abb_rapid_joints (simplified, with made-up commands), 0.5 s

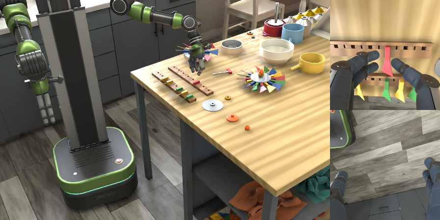R joints -4 55 20 3 -115 5, 660 -172 1046, 0 0 -100, 100 0 0, 126, tips 0 -75 146, 12 74 147, -12 74 147. L joints 56 6 74 33 -58 119, 373 563 887, -4 -1 -100, 99 12 -4, 20, tips 0 19 146, 12 -18 147, -12 -18 147. Torso joints 837. Base. Camera 1911 -129 1810, -78 26 -56, 35 93 -6
T_ROB_R: MoveAbsJ [-4.3,54.8,20.4,3.0,-115.1,4.6], v10, fine, tool0;
T_ROB_R: g_MoveTo 126.1;
T_ROB_R: Set_thumb [0.0,-74.8,145.6];
T_ROB_R: Set_index [11.5,73.6,146.7];
T_ROB_R: Set_middle [-11.5,73.6,146.7];
T_ROB_L: MoveAbsJ [55.6,5.9,74.1,32.9,-57.9,119.2], v10, fine, tool0;
T_ROB_L: g_MoveTo 20.3;
T_ROB_L: Set_thumb [0.0,19.2,145.8];
T_ROB_L: Set_index [11.5,-18.0,146.9];
T_ROB_L: Set_middle [-11.5,-18.3,147.1];
Set_torso [837.4];
Set_base [0.0,0.0,0.0];

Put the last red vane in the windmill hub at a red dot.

T_ROB_L: MoveAbsJ [53.9,6.6,68.4,32.9,-50.0,121.7], v60, fine, tool0;
T_ROB_L: g_MoveTo 20.0;
T_ROB_L: Set_thumb [0.0,19.2,145.9];
T_ROB_L: Set_index [11.5,-18.2,146.9];
T_ROB_L: Set_middle [-11.5,-17.7,146.6];
Set_base [0.0,0.1,0.0];
